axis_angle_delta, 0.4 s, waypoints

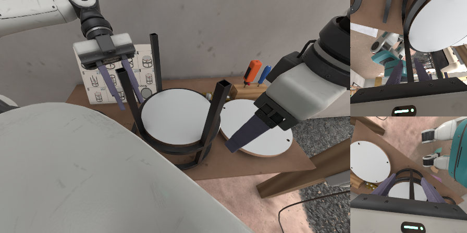R 347 27 921, 5 14 -99, -95 30 -1, 90. L 252 309 909, -21 -67 -71, 95 -30 0, 40. Base. Head 40 50. Camera 129 49 1160, 49 41 -77, 64 -77 0

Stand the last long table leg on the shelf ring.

right position: 0.0 0.0 -0.1
left position: 1.1 3.3 8.1
